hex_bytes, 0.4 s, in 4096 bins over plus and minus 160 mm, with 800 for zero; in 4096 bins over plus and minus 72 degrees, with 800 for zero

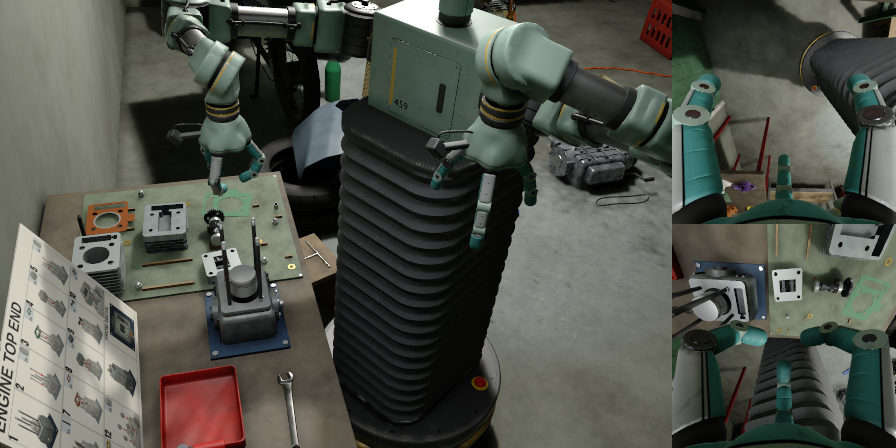R -184 738 1019, 0 100 0, 25 0 97, 41, tips 0 -29 133, 24 14 132, -24 14 133. L 235 585 765, 0 100 0, -72 0 70, 142, tips 0 82 147, 71 -41 147, -71 -41 147. Base. Camera 971, 2 63 77, 100 -3 0

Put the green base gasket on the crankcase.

A11C7D9F48057F293FB6F8008008008008008008008008007FE8027FF800800800000800800800800800800800800800800800800
